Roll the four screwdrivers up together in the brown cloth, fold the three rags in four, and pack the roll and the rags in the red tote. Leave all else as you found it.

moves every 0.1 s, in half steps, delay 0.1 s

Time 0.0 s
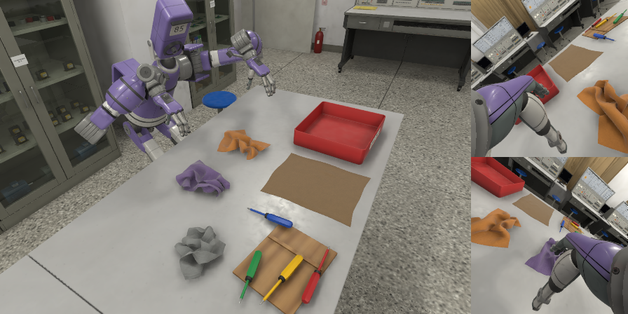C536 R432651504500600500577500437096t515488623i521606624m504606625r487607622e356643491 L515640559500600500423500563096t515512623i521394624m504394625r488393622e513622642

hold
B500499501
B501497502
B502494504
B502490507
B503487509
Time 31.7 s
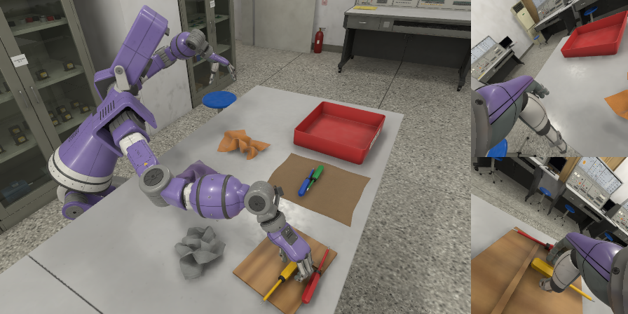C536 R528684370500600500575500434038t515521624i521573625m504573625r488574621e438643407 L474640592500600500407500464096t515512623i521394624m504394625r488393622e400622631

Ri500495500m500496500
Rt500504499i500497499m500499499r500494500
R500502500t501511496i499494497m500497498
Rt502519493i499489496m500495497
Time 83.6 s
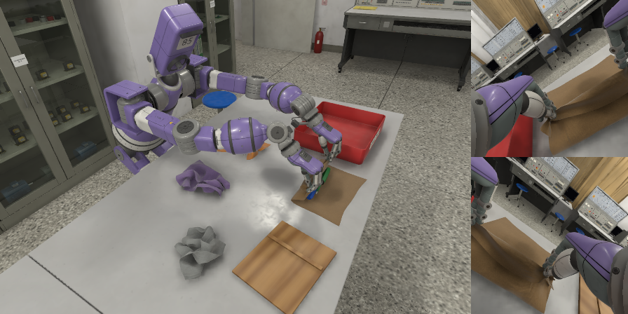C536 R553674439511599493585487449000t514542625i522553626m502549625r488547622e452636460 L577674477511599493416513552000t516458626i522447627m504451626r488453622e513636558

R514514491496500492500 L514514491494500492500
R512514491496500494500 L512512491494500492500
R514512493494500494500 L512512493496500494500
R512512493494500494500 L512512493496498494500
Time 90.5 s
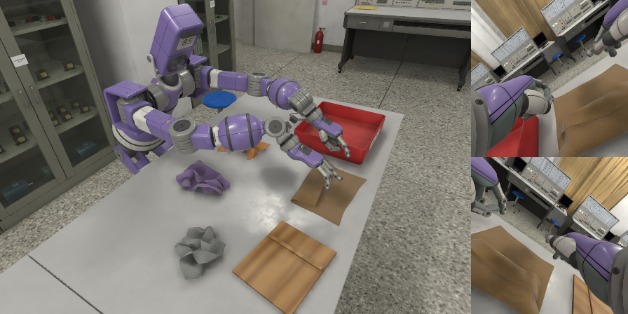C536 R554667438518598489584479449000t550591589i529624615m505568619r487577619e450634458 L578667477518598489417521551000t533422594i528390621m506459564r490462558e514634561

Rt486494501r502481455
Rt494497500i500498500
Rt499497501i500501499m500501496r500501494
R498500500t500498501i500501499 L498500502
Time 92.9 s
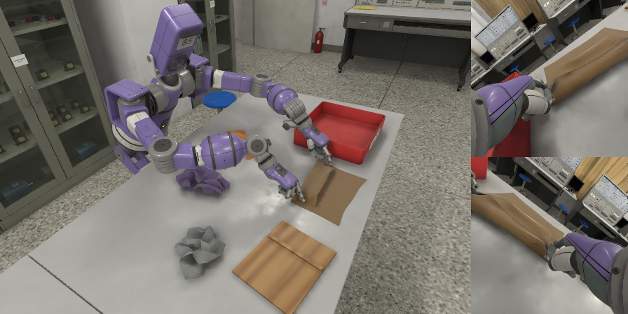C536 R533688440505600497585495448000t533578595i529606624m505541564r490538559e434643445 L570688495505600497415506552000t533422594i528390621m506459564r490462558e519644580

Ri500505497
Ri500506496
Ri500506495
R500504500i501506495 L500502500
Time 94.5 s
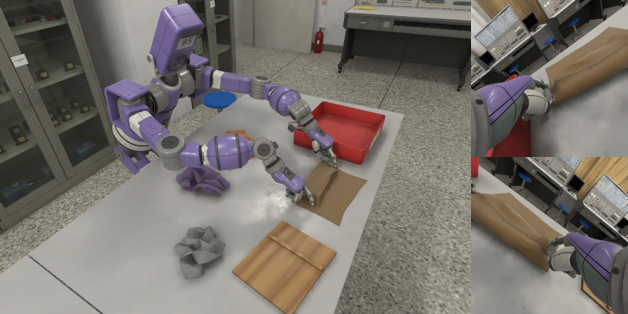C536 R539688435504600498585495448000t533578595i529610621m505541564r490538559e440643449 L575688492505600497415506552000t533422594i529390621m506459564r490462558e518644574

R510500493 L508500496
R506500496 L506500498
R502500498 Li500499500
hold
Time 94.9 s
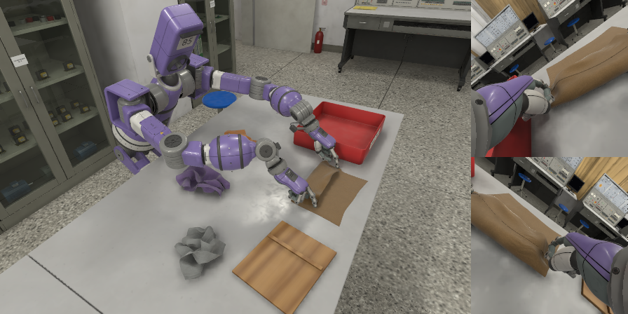C536 R540688434504600498585495448000t533578595i529610621m505541564r490538559e442643450 L576688492505600497415506552000t533422594i529390621m506459564r490462558e517643573

hold
hold
R500492500 L500494500
R500484500 L498484500
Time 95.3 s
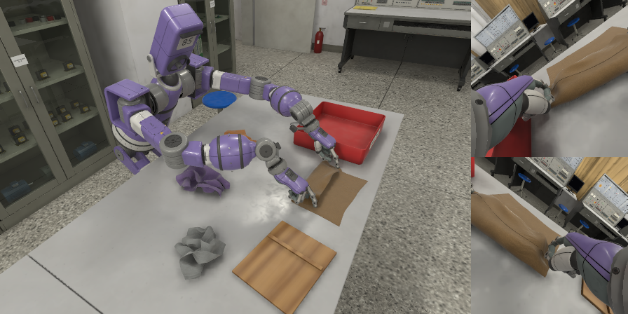C536 R540688434504600497585495448000t533578595i529610621m505541564r490538559e442643450 L576688492505600497415506552000t533422594i529390621m506459564r490462558e517643573

R500476500498500498500 L498476500
R498476500 L498474500500500498500i500501500
R496476502498500498500 L498474500
R492478506 L494476502498500498500
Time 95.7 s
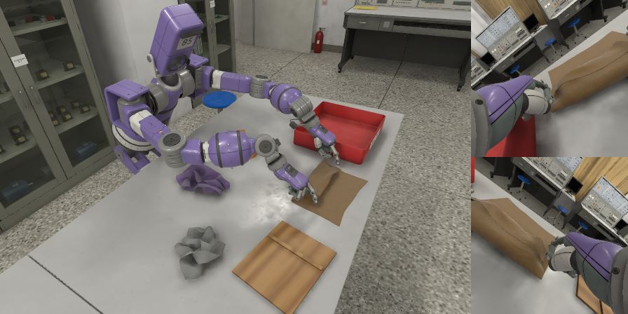C536 R540683434506600496585493448000t533578595i529610621m505541564r490538559e441641449 L576683492506600497415507552000t533422594i529390621m506459564r490462558e518641573

R483482513498500496500 L486482505496500496500
R475488521496500494500e467494474 L477488511496500494500
R467494524496500494500 L471494513496500494500
R465496528496500494500 L467496514496500494500
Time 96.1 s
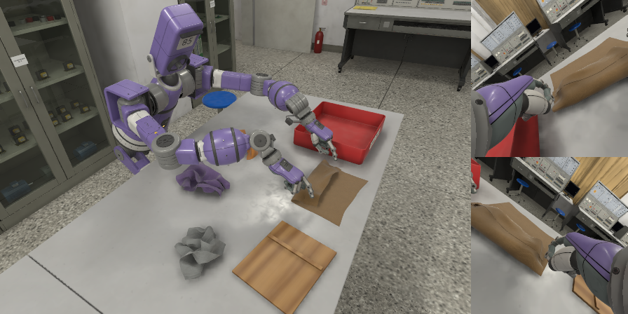C536 R536680437509599494585490448000t533578595i529610621m505541564r490538559e437640446 L573680493509599495415510552000t533422594i529391621m506459564r490462558e519641577

R462498530496500494500 L467498514496500494500e504502540
R465498528496498494500 L469498512496500494500e504496532
R469500522498500496500 L473498511496500496500e503500526
R477500517498500496500 L480498507498500498500
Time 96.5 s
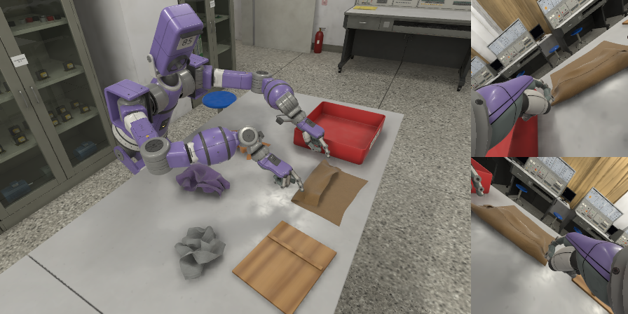C536 R528680444514599491584484449000t533578595i529610621m505541564r490538559e428642440 L565680496514599491416517551000t533422594i529391621m506459564r490462558e520642586

R490500509 L490500505498500498500
hold
hold
hold
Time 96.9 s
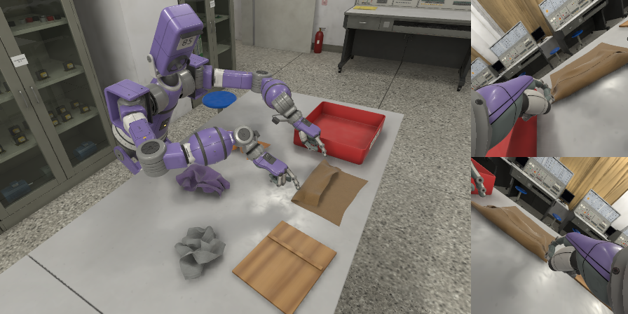C536 R527680445515598491584482449000t533578595i529610621m505541564r490538559e426642440 L564680497515598491416518551000t533422594i529391621m506459564r490462558e520642588

Lt508511511
Lt511524519
Lt511524517
Lt512525512
Lt513533509
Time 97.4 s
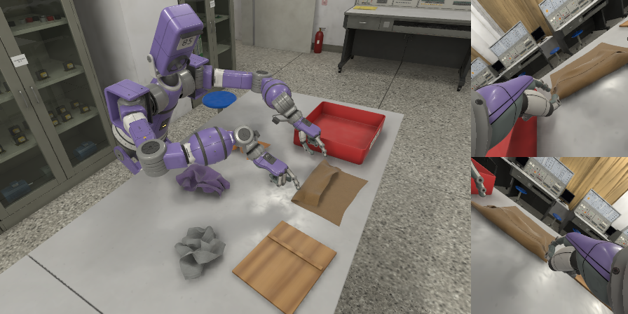C536 R527680445515598491584482449000t533578595i529610621m505541564r490538559e426642440 L564680497515598491416518551001t543441611i529391621m506459564r490462558e520642588

Lt513534506
Lt513536501
Lt512533495
Lt512527492
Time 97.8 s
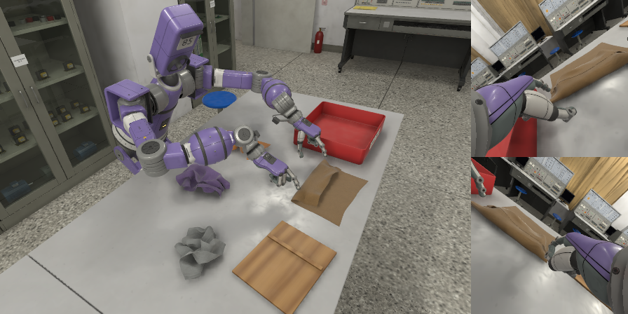C536 R527680445515598491584482449000t533578595i529610621m505541564r490538559e426642440 L564680497515598491416518551040t559480620i529391621m506459564r490462558e520642588

Lt511518491
Lt509510493
Lt510505493
Lt511501492
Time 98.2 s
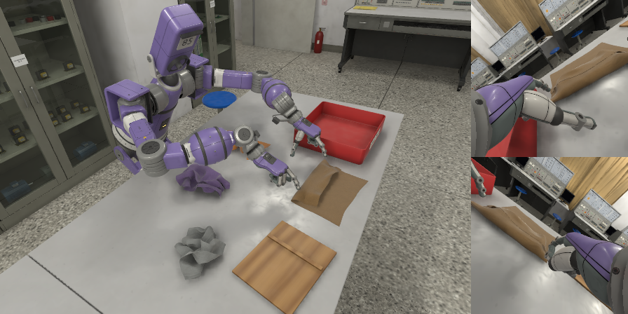C536 R527680445515598491584482449000t533578595i529610621m505541564r490538559e426642440 L564680497515598491416518551067t573508610i529391621m506459564r490462558e520642588

L504508496t512499491
L506514494500500498500t511497492
L508520492t509497493
L508522492498500496500t509497492
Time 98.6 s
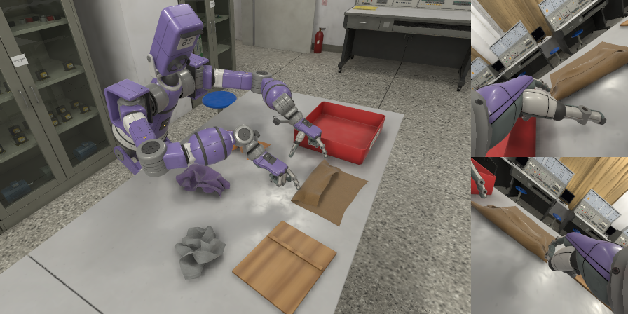C536 R527680445515598491584482449000t533578595i529610621m505541564r490538559e426642440 L565681496516598491416518551067t589507598i529391621m506459564r490462558e519643587

L508524492t510496490
L506522492498500498500t509496491
L506518492t507497492
L504516496t506497493
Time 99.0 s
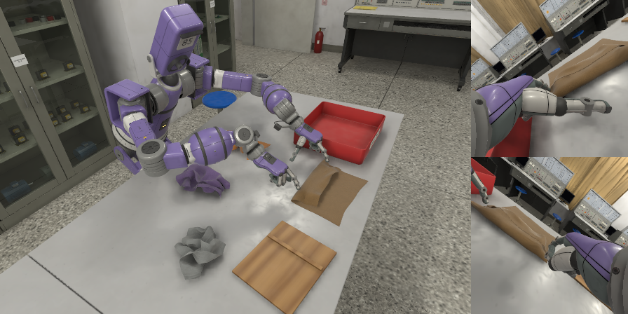C536 R527680445515598491584482449000t533578595i529610621m505541564r490538559e426642440 L567686494517598490416520551063t601503587i529390621m506459564r490462558e519646585

L504514498t507497492
L504514496t506497493
L506512494t506496491
L506512494t507494488
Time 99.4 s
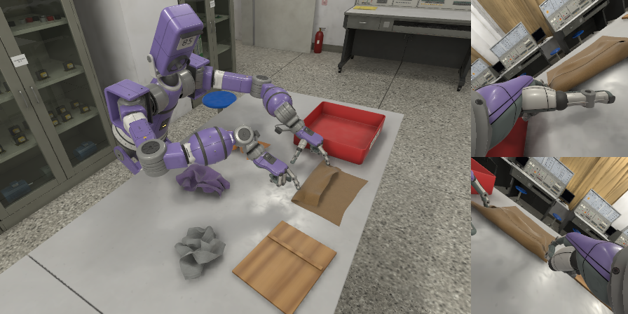C536 R527680445515598491584482449000t533578595i529610621m505541564r490538559e426642440 L568688494517598490416520551059t608499579i529390621m506459564r490462558e519647585

L508506494t507495488
L510502495t505496490
L512500493t503497493
L510500491t502498496
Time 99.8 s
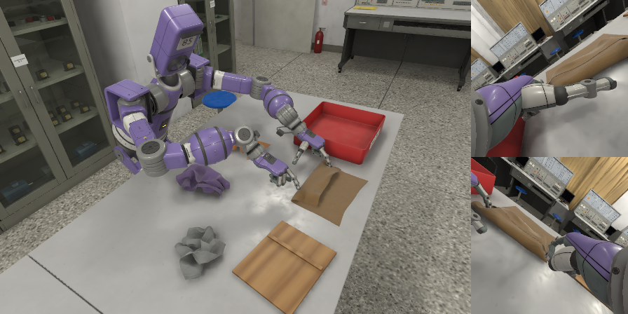C536 R527680445515598491584482449000t533578595i529610621m505541564r490538559e426642440 L569690492517598490416520551053t616493565i529391621m506459564r490462558e518648583

L510500493
L510500495
L512500495
L510500493
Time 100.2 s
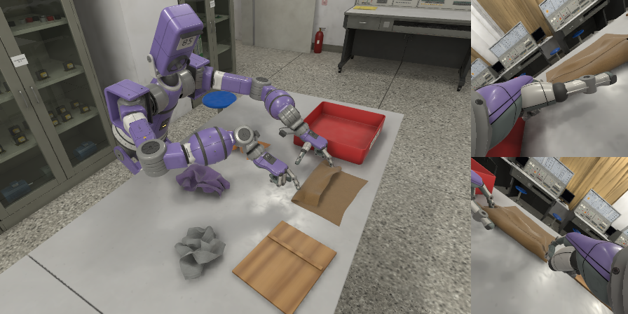C536 R527680445515598491584482449000t533578595i529610621m505541564r490538559e426642440 L572690491517598490416520551051t618491561i529391621m506459564r490462558e518648580

hold
L502500498
hold
hold
hold
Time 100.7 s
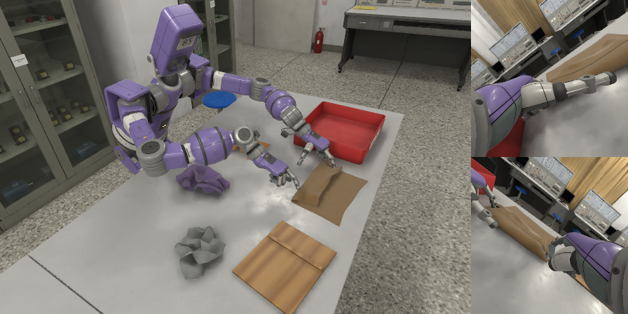C536 R527680445515598491584482449000t533578595i529610621m505541564r490538559e426642440 L573690490517598489416520551051t618491561i529391621m506459564r490462558e518647579

L504498496
L508496492
L510494491
L510494491
L511494489
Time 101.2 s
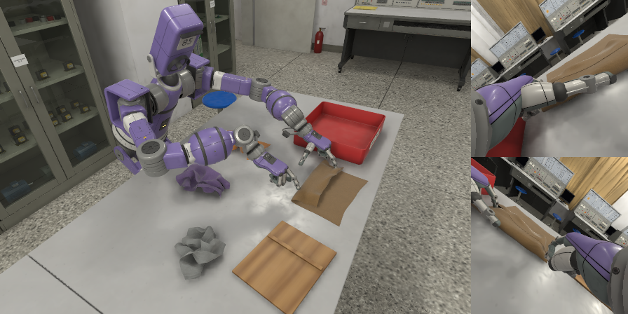C536 R527680445515598491584482449000t533578595i529610621m505541564r490538559e426642440 L574690489517598490416520551051t618491561i529391621m506459564r490462558e518647577

L513494489
L511494489
L509494488
L507496488
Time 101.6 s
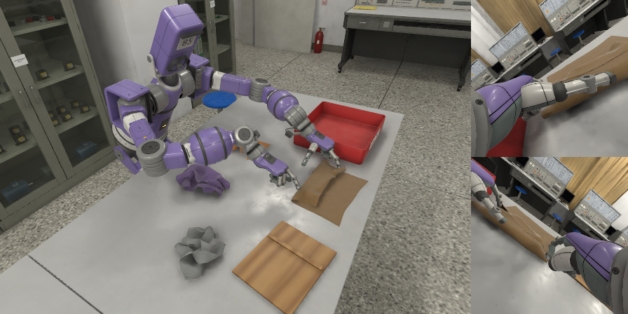C536 R527680445515598491584482449000t533578595i529610621m505541564r490538559e426642440 L577688486517598490416520551051t618491561i529391621m506459564r490462558e517646572

L507496486
L507494486
L507494486
L507496486
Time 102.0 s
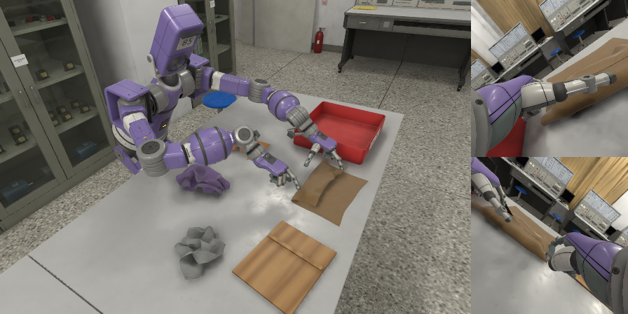C536 R527680445515598491584482449000t533578595i529610621m505541564r490538559e426642440 L578687484517598490416520551051t618491561i529391621m506459564r490462558e516645569

L505498486
L503498484
L505500486
L502500490
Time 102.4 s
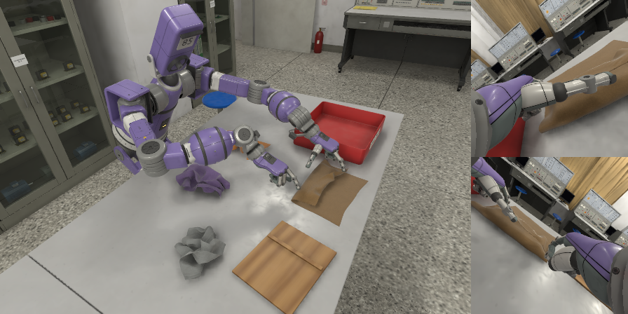C536 R527680445515598491584482449000t533578595i529610621m505541564r490538559e426642440 L579687480517598490416520551051t618491561i529391621m506459564r490462558e515645564

hold
hold
hold
hold
hold
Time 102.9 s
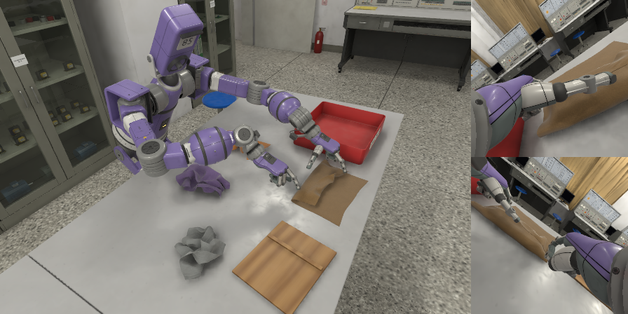C536 R527680445515598491584482449000t533578595i529610621m505541564r490538559e426642440 L580687480517598490416520551051t618491561i529391621m506459564r490462558e514645564

R496498496 L494500500494502502500e505498512
R493496490 L486498497490502505500
R491494486 L480494497486502507500
R491494484 L474494495483504511500
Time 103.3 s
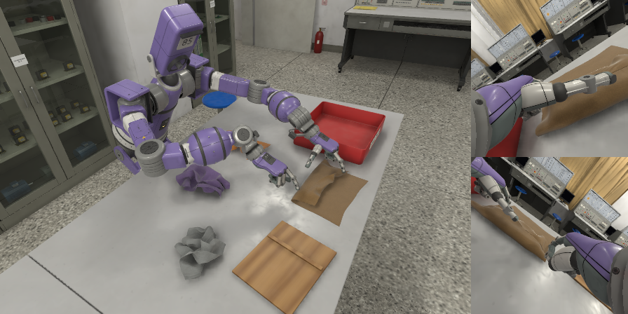C536 R526679443515598491584482449000t533578595i529610621m505541564r490538559e425642439 L578686479515598485416521551051t618491561i529391621m506459564r490462558e515644566

R489492481 L474494495481506511500
R489492483 L476494495483506511500
R489494481 L476496493483504511500
R489494481 L476498491486502509500
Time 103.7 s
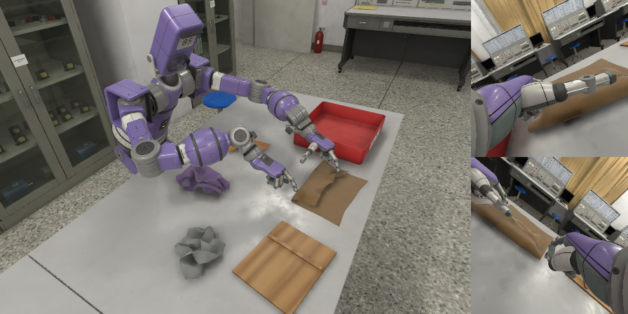C536 R523678439515598491584482449000t533578595i529610621m505541564r490538559e422641438 L571685477506596471417521551051t618491561i529391621m506459564r490462558e517647572

R489494479 L479500489488502507500
R489494481 L481500487490504505500
R489496481 L485502485492502506500
R489498481 L483502483492502506500
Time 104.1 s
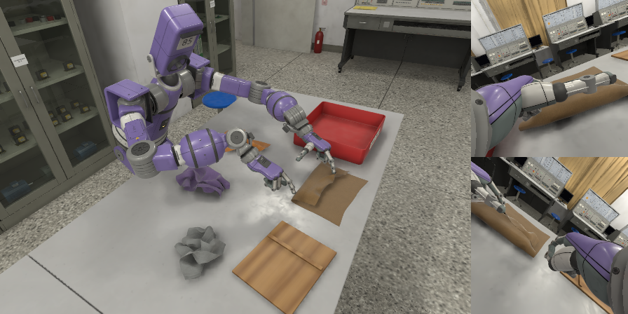C536 R521676436515598491584482449000t533578595i529610621m505541564r490538559e420641437 L568685475502593464417521551051t618491561i529391621m506459564r490462558e517649574

R489498481e484490493 L483502483494502506500
R487496481e486490493 L483502483494502504500
R489496481 L485502483494502504500
R489498483 L485504483e498500494
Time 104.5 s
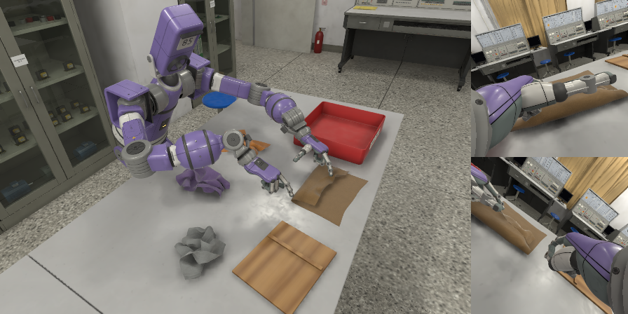C536 R519676432515598491584482449000t533578595i529610621m505541564r490538559e417640435 L564685471498591460416521551051t618491561i529391621m506459564r490462558e516651573

R491498484 L487502483498500502500e499496490
R491498486 L487502481498500500500
R493498486 L487502481
R491500486 L487504481
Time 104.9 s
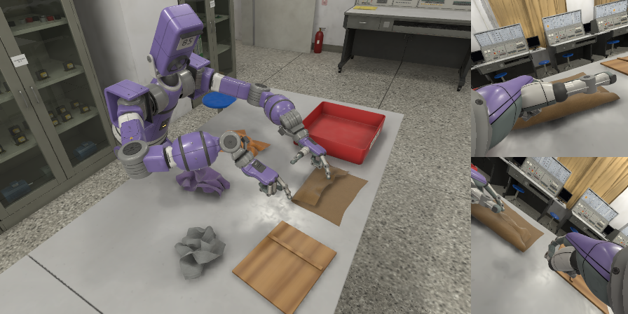C536 R517675429515598491584482449000t533578595i529610621m505541564r490538559e415640435 L561686467497591458416521551051t618491561i529391621m506459564r490462558e516651571

R491500486 L489502481
R491500486 L489502481
R493498488 L487500483
R493498488 L489500485
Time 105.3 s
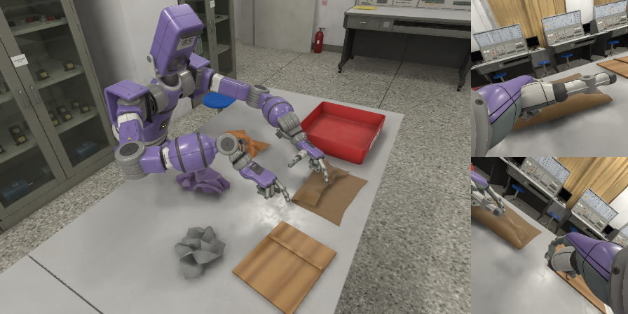C536 R515675425515598491584482449000t533578595i529610621m505541564r490538559e412640434 L558686463497591458416521551051t618491561i529391621m506459564r490462558e514652567

L494502492
L498502496
hold
hold
L508496508
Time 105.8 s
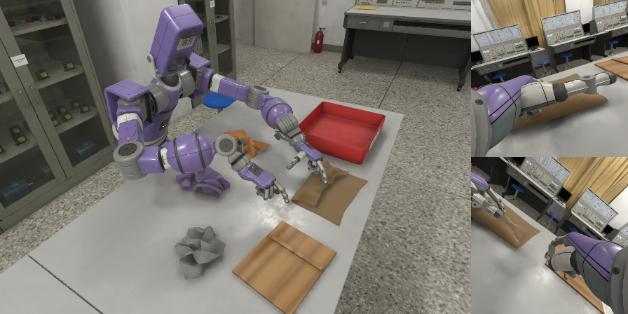C536 R515675425515598491584482449000t533578595i529610621m505541564r490538559e412640434 L557686462497591458416521551051t618491561i529391621m506459564r490462558e514652566

L515492517
L523488523
L527486525
L531488530
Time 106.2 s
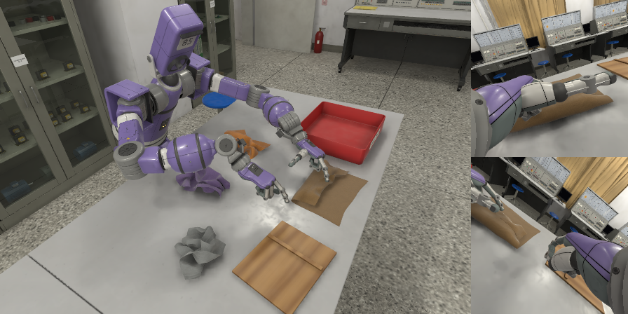C536 R514675425515598491584482449000t533578595i529610621m505541564r490538559e412640434 L561685465497591458416521551051t618491561i529391621m506459564r490462558e515651569

L530494532
L532500534
L532504532e505492518
L532506532
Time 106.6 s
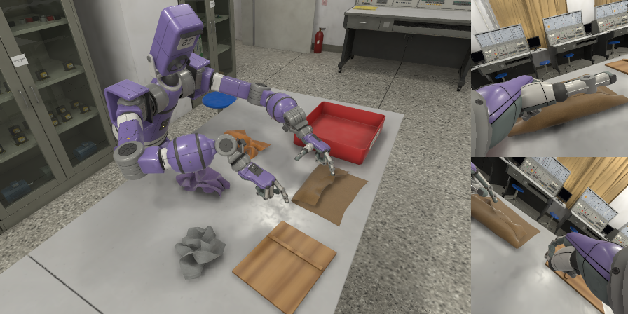C536 R514675425515598491584482449000t533578595i529610621m505541564r490538559e412639434 L567684472497591458417521551051t618491561i529391621m506459564r490462558e516650573

L532506532
R500502500 L523514523
L513518513
L504520504
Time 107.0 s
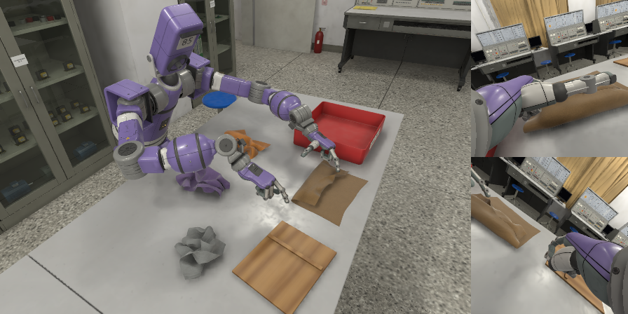C536 R515675425515598491584482449000t533578595i529610621m505541564r490538559e412639434 L573686477497591458416521551051t618491561i529391621m506459564r490462558e517650576

L500522500
L498522496
L494520492
L493512490
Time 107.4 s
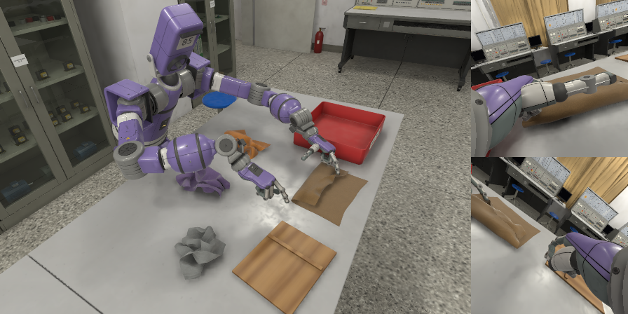C536 R514675425515598491584482449000t533578595i529610621m505541564r490538559e412639434 L573690477497591458417521551051t618491561i529391621m506459564r490462558e516652575

L491506486
L489502483
L489502483
L489502483
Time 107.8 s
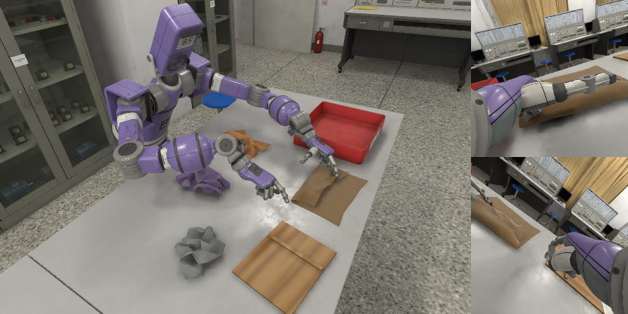C536 R514675425515598491584482449000t533578595i529610621m505541564r490538559e412639434 L571691475497591458416521551051t618491561i529391621m506459564r490462558e516653573

L489504483
L489504483
L489504483
L489504481
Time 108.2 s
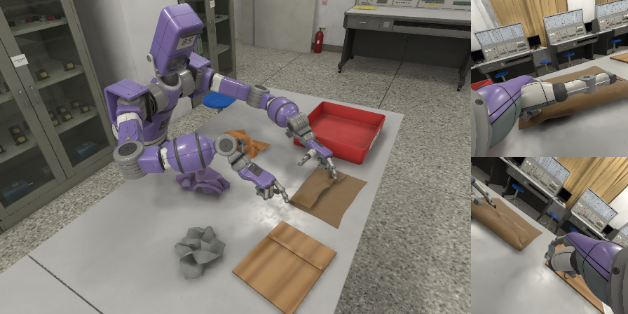C536 R514675425515598491584482449000t533578595i529610621m505541564r490538559e412639434 L569691471497591458416521551051t618491561i529391621m506459563r490462558e515653570

L491504482
L491502482
L491502482
L491504482
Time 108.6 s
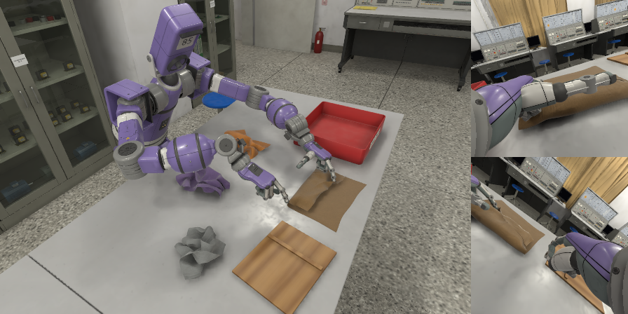C536 R514675425515598491584482449000t533578595i529610621m505541564r490538559e412639434 L567691467497591458417521551051t618491561i529391621m506459563r490462558e514653567

L493504484
L491502482
L493502484
L495504490
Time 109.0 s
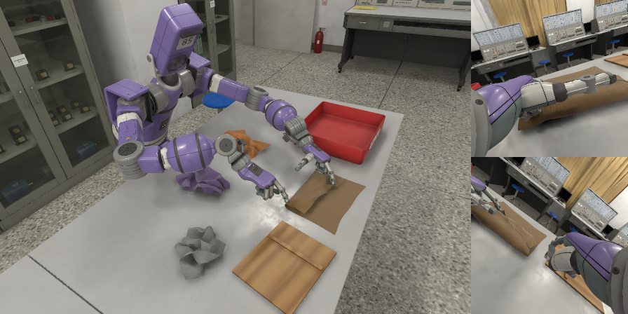C536 R514675425515598491584482449000t533578595i529610621m505541564r490538559e412639434 L565691465497591458417521551051t618491561i529391621m506459563r490462558e513653565

hold
hold
L498498500504500498500
L498492500510498497500
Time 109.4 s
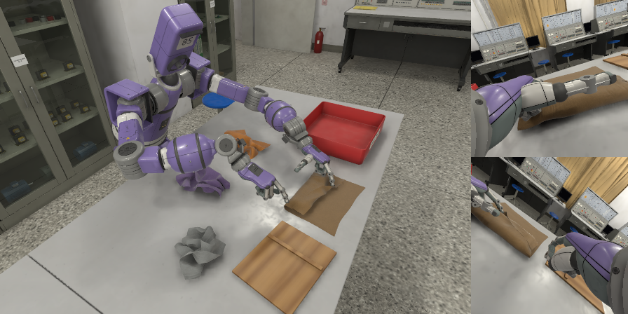C536 R514675425515598491584482449000t533578595i529610621m505541564r490538559e412639434 L565691463497591458416521551051t618491561i529391621m506459563r490462558e513653564

L498486498512498497500e503476488
L498482498514498497500
L500482500514496495500
L498482500514496495500
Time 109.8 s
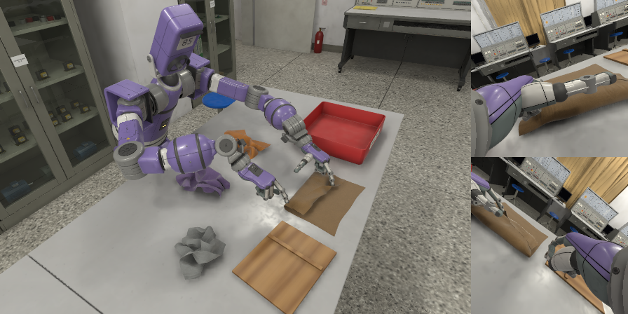C536 R514675425515598491584482449000t533578595i529610621m505541564r490538559e412640434 L564688463500594466416519551051t618491561i529391621m506459564r490462558e513648561

L494484500514498495500
L492480500514498495500
L488476499514498493500
L486472497516496493500
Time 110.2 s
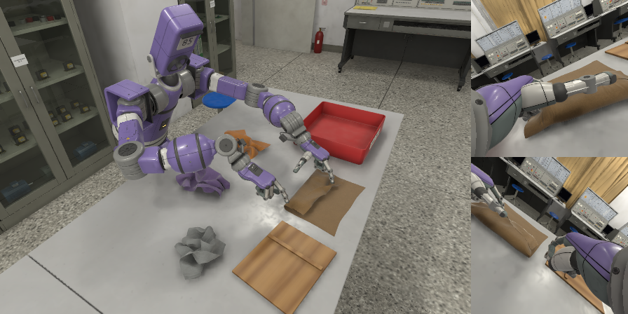C536 R514675425515598491584482449000t533578595i529610621m505541564r490538559e412640434 L563685464505597476416517551051t618491561i529391621m506459564r490462558e512644558

L484470497518496493500
L484472497516498493500
L484474497514498495500
L486480499514498497500
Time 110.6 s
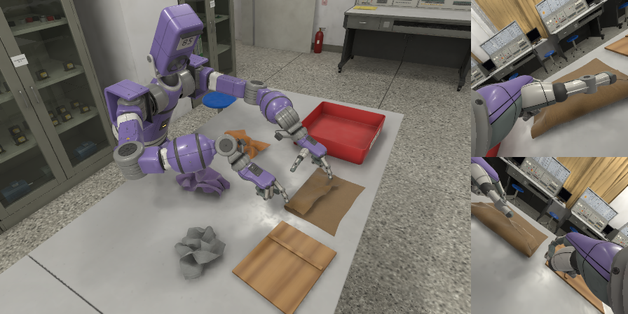C536 R514675424515598491584482449000t533578595i529610621m505541564r490538559e412640434 L560679464510599488416515552051t618491561i529391621m506459564r490462558e511640554

L492488500
L496496500504500498500
hold
L500500500
